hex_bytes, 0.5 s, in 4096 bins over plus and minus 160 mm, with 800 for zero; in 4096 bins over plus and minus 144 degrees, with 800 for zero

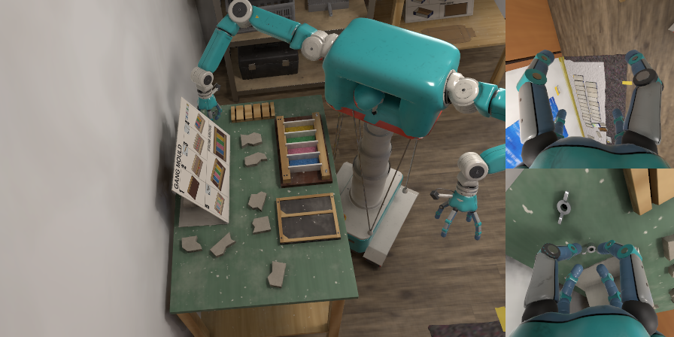R -339 1476 1283, -1 99 -17, 26 -16 -95, 36, tips 0 -25 123, 25 0 123, 0 24 123, -24 0 123. L 505 1363 669, -10 88 -46, -63 30 72, 124, tips 0 69 123, 68 0 123, 0 -69 123, -68 0 124. Base. Camera 1509, -9 82 56, 99 11 0

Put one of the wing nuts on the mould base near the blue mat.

8037FB81D800800800B72800800800800800800800800800800800800800800800800800800051800800800800800800800800800800800800800800800
